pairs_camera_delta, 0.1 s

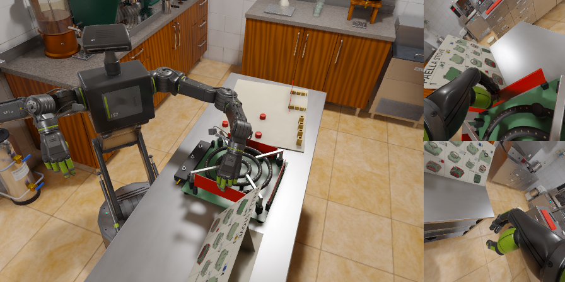R -473 94 1066, -3 76 65, 48 58 -66, 24, tips 15 28 125, 23 66 125, 6 66 125, -10 40 66, -22 39 59. L 42 168 1210, -6 79 61, 35 -55 76, 0, tips 15 -40 124, 24 -51 125, 6 -53 125, -10 -43 56, -22 -42 51. Base. Camera 1948, 3 -76 -65

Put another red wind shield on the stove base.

R: position x=+0 y=+0 z=+0 grip=+1 thumb thumb_x=-1 thumb_y=+0 thumb_z=+0 index index_x=+0 index_y=+0 index_z=+0 middle middle_x=+0 middle_y=+0 middle_z=+0 ring ring_x=+0 ring_y=+0 ring_z=+0 little little_x=+0 little_y=+0 little_z=+0 | L: position x=+2 y=+3 z=+0 rotation rx=+0.0 ry=+0.2 rz=+0.2 thumb thumb_x=+4 thumb_y=-19 thumb_z=-7 index index_x=-4 index_y=+12 index_z=-5 middle middle_x=+0 middle_y=+8 middle_z=-4 ring ring_x=+0 ring_y=+0 ring_z=+0 little little_x=+0 little_y=+0 little_z=+0 | base forward=+0 left=+0 turn_left=+0.0
